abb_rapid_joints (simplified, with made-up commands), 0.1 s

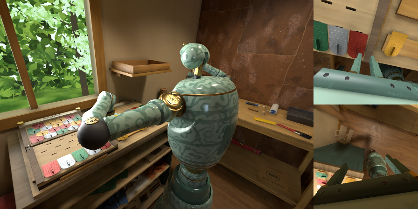R joints 153 90 -116 121 -137 150 -148, 337 -431 241, 1 1 -100, -86 -50 -1, 110. L joints 127 91 -120 131 -127 111 5, 331 393 93, -5 1 -100, 1 -100 -1, 24. Torso joints 285. Base. Camera -266 687 567, 62 -68 -40, -72 -69 6
T_ROB_R: MoveAbsJ [153.0,90.5,-115.5,121.0,-136.6,149.8,-147.9], v10, fine, tool0;
T_ROB_R: g_MoveTo 110.0;
T_ROB_L: MoveAbsJ [127.0,91.4,-119.8,131.4,-126.8,110.9,4.9], v10, fine, tool0;
T_ROB_L: g_MoveTo 23.9;
Set_torso [285.1];
Set_base [0.0,0.0,0.0];

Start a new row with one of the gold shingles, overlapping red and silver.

T_ROB_L: MoveAbsJ [124.1,82.1,-118.9,134.8,-122.6,103.7,19.5], v400, fine, tool0;
Set_base [-0.2,0.2,0.0];
